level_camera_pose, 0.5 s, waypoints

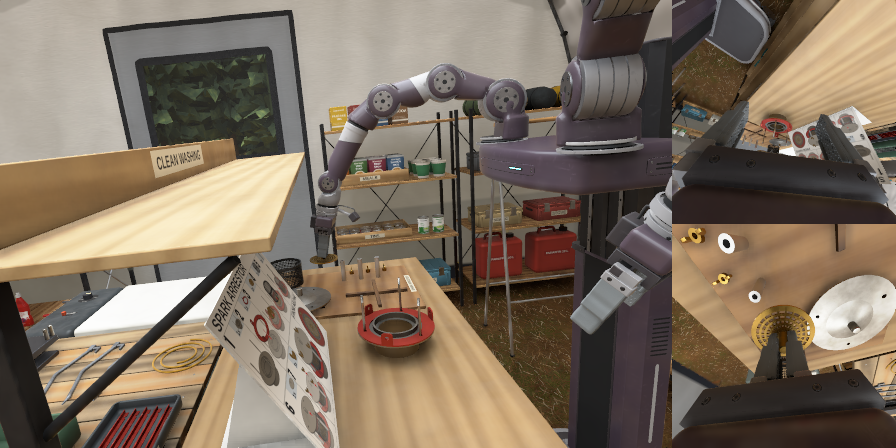R -80 373 1187, -21 98 4, -15 1 -99, 13. L 320 253 465, -26 87 41, -84 1 -54, 94. Base. Camera 1271, -2 23 97, 99 10 0
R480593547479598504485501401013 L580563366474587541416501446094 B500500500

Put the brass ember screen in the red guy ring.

R499583503480598496523501403000
